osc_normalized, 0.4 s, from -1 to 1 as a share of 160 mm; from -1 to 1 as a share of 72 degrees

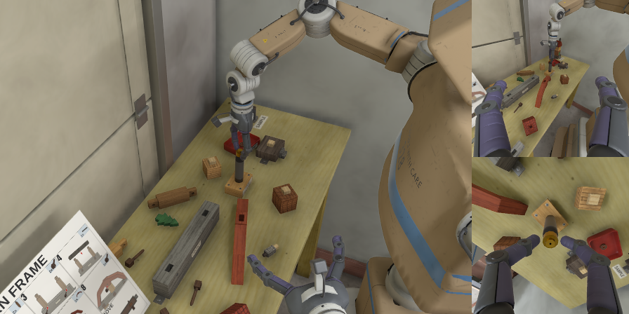R 442 -370 147, 0 0 -100, 47 -88 0, 29, tips 0 -23 146, 0 23 147. L 312 178 388, 25 -94 -22, -95 -28 12, 126, tips 0 75 146, 0 -74 147. Base. Camera 385 702 1035, 5 -76 -65, -100 -9 3

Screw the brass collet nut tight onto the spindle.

[0.001, 0.001, 0.000, -0.002, -0.002, -0.096, 0.73, 0.000, 0.046, 0.000, 0.000, -0.044, 0.000, 0.000, 0.000, 0.000, 0.000, 0.000, 0.000, -1.00, 0.000, 0.000, 0.000, 0.000, 0.000, 0.000, 0.000, 0.000, 0.000]
